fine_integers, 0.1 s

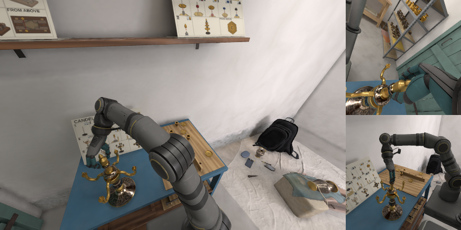R 366 293 291, 0 0 -100, -70 71 0, 30, tips 13 18 105, 20 61 105, 6 60 105. Base. Camera 22 129 707, 76 -29 -59, -36 -93 0
36642,29267,29095,-11885,29076,-44,3005,1269,1782,10481,1985,6079,10530,586,6014,10507,0,0,0

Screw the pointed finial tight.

36610,29275,29091,-12213,28997,-8,3009,1252,1728,10481,1985,6086,10528,587,6010,10503,0,8,0
